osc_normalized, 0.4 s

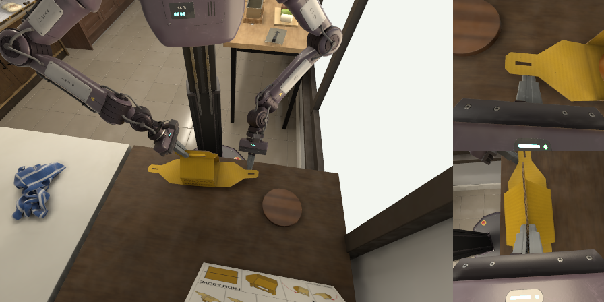R 306 -93 143, 14 55 -82, 97 -26 0, 3. L 343 150 34, 63 -22 -74, -34 -94 0, 0. Base. Camera 802 -3 833, -57 7 -82, 13 99 -1

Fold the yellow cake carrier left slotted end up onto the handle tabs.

[0.020, 0.066, -0.010, -0.119, 0.034, 0.001, 1.00, -0.020, -0.089, 0.139, 0.002, 0.005, -0.020, 1.00, 0.000, 0.000, 0.000]
